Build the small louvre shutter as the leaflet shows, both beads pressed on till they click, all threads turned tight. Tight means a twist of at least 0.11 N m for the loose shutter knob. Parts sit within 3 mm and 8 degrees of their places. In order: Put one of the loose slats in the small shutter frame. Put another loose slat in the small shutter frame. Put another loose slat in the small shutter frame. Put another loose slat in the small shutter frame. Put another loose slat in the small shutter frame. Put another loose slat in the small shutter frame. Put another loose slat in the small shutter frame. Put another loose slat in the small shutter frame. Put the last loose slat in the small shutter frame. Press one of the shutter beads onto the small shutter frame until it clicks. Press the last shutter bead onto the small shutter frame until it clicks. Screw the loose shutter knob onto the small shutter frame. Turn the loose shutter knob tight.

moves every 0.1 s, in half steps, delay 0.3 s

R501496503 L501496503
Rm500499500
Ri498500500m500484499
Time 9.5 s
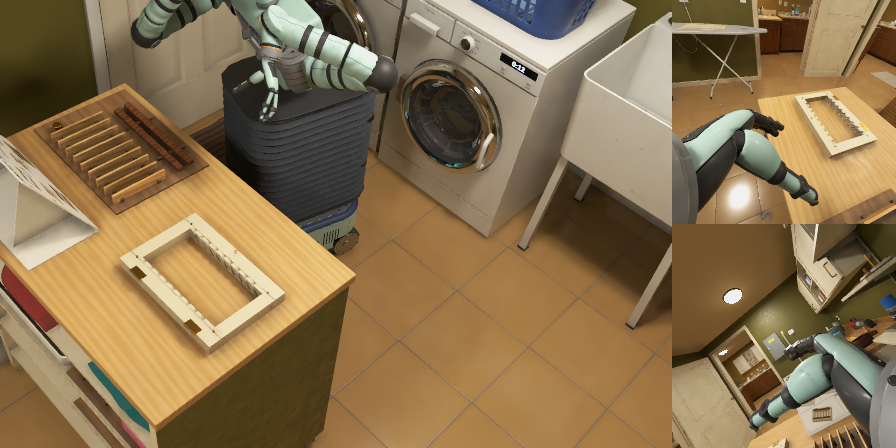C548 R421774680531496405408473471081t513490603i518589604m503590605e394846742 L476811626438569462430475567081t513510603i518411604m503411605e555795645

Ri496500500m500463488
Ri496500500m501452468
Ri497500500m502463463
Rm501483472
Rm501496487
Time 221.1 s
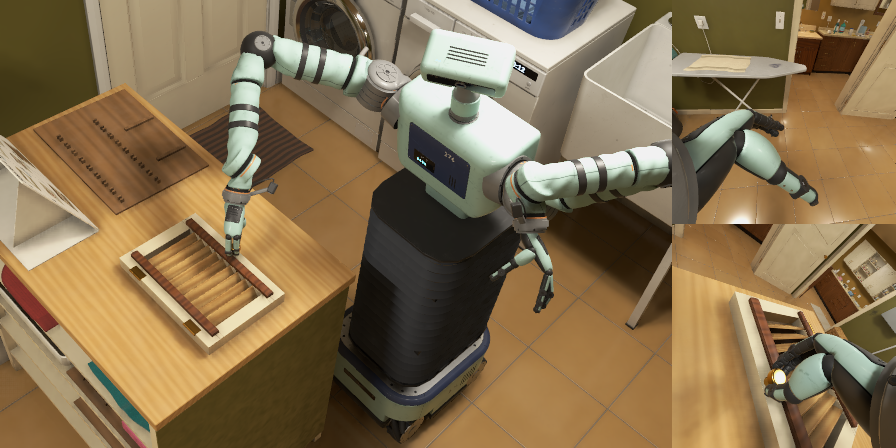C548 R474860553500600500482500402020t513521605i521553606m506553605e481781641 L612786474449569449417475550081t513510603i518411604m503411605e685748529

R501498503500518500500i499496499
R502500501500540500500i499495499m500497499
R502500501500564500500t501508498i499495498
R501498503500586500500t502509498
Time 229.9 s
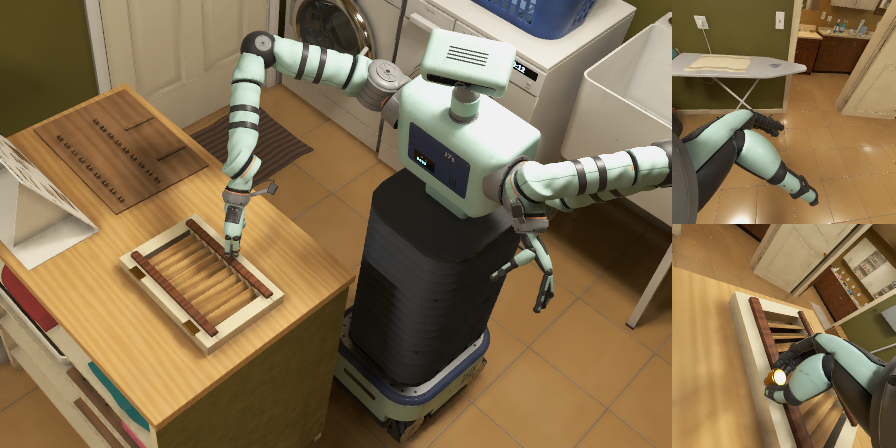C548 R474861553500600500481500402021t513520605i520554605m505554605e481780640 L612786474449569449417475550081t513510603i518411604m503411605e685748529

R502498504501540498500t501508498i499499499
R502498504500566500500t501505499
R502498501500588500500
R502496501500602500500i499497499
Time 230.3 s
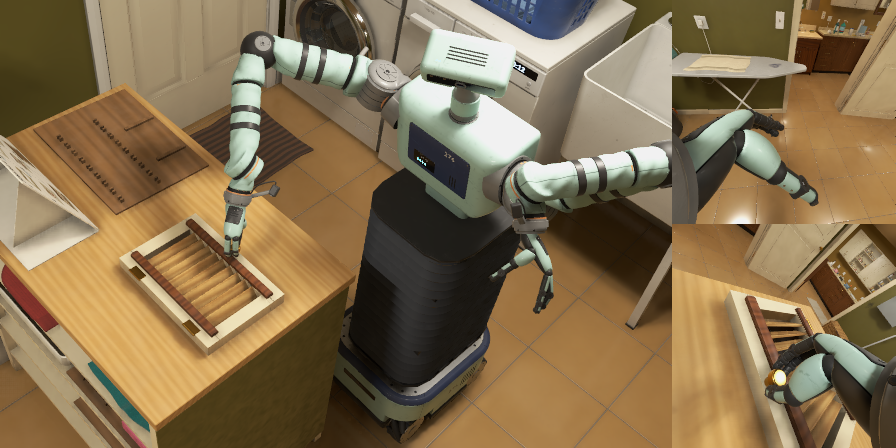C548 R474861553500600500474500404019t512521604i520553605m505553605e481780640 L612786474449569449417475550081t513510603i518411604m503411605e685748529

R502496501501606503500t501505499i499496499m500495498
R503498499501608503500
R503496499502608501500
R503496502502608501500
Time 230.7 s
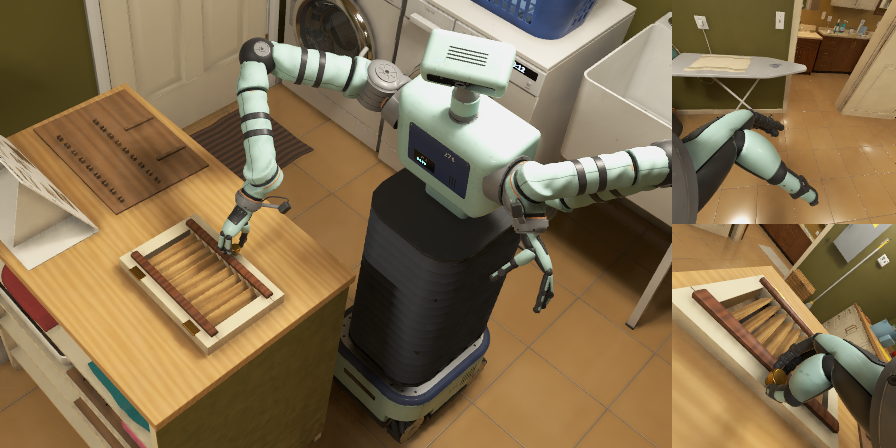C548 R474861553501600500423501437019t512522604i520553605m505554605e481782634 L612786474449569449417475550081t513510603i518411604m503411605e685748529

R503496502502608501500t502506499
R504496500503608499500i500497499
R504496500503608499500
R504496500502608501500
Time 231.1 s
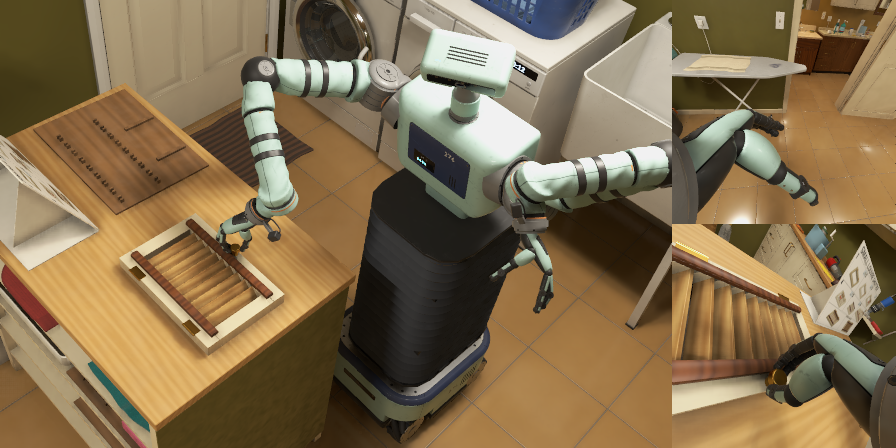C548 R473861553501600499401501513019t512522604i520552605m505553605e484783616 L612786474449569449417475550081t513510603i518411604m503411605e685748529

R503496499502608501500
R503496499500608500500
R502496501500608500500
R502496501500608500500
